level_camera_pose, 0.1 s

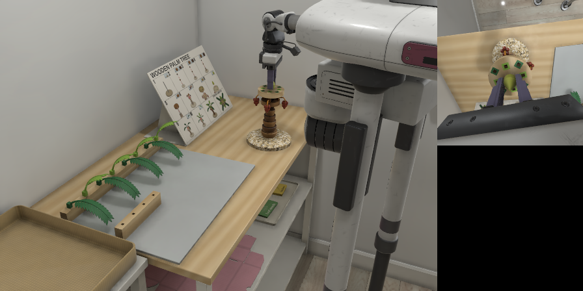R 183 547 1519, 0 100 1, -32 1 -95, 25. Base. Camera 774, 0 46 89, 100 1 0
R546637630500600501468501405025 B500500500

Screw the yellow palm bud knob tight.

R546636630500600501463500407000
